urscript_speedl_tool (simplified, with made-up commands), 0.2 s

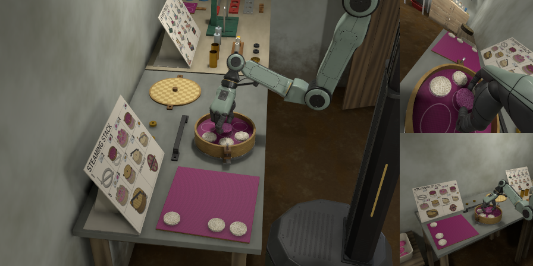R 94 1149 1572, 0 100 -1, -48 -1 -88, 32, tips 21 22 132, 22 90 133, 8 54 76, -13 51 67. Base. Camera 1214, 0 60 80, 100 0 0

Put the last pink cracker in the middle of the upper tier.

speedl(in_tool([0.000, 0.000, 0.000, 0.00, -0.01, -0.01]), a=5)
rq_move(220)
set_thumb([0.000, 0.000, 0.000])
set_index([0.000, 0.000, 0.000])
set_middle([0.000, 0.000, 0.000])
set_ring([0.000, 0.000, 0.000])
set_base([0.000, 0.000, 0.00])
